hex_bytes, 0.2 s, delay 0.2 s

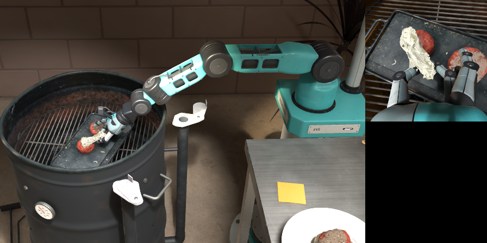R -284 1148 1326, -70 71 -6, -11 -3 99, 1, tips 0 -10 121, 19 65 122, 0 6 121, -19 65 122. Camera 1939, 1 62 78, 100 -2 0

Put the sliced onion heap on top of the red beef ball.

8187FD7F08127FC847FFF8007F380D8008397DE8008148138008397DE
